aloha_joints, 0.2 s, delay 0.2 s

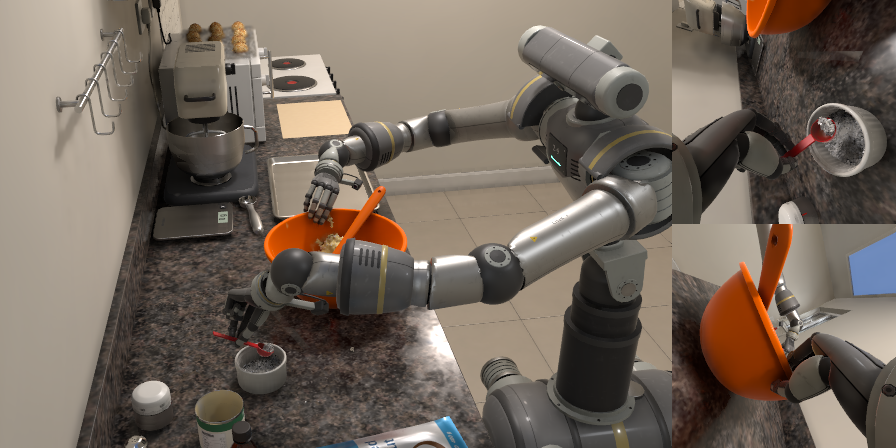R joints 65 55 -56 88 -39 48 78, 634 -161 1018, 44 55 -71, -11 81 57, 0, tips 13 29 104, 18 41 105, 4 43 105, -10 47 102, -24 41 92. L joints 89 28 -64 44 91 -56 -83, 818 224 1003, 50 17 -85, -22 97 6, 7, tips 13 -29 104, 20 -48 105, 5 -49 105, -8 -36 47, -18 -35 43. Torso joints 237. Camera 766 1288 1769, -10 -88 -46, -99 13 -3
[1.547, 0.495, -1.125, 0.774, 1.592, -0.973, -1.444, 0.09, 0.013, -0.029, 0.104, 0.020, -0.048, 0.105, 0.005, -0.049, 0.105, -0.008, -0.036, 0.047, -0.018, -0.035, 0.043, 1.131, 0.956, -0.977, 1.535, -0.681, 0.839, 1.369, 0.00, 0.013, 0.029, 0.104, 0.018, 0.041, 0.105, 0.004, 0.043, 0.105, -0.010, 0.047, 0.102, -0.024, 0.041, 0.092, 0.237]

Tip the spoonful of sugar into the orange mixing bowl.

[1.549, 0.507, -1.126, 0.798, 1.576, -0.961, -1.434, 0.00, 0.014, -0.042, 0.100, 0.018, -0.042, 0.103, 0.005, -0.044, 0.103, -0.008, -0.036, 0.047, -0.018, -0.035, 0.043, 1.131, 0.955, -0.977, 1.535, -0.680, 0.838, 1.370, 0.00, 0.016, 0.040, 0.101, 0.018, 0.037, 0.103, 0.004, 0.036, 0.102, -0.010, 0.043, 0.101, -0.023, 0.041, 0.092, 0.237]
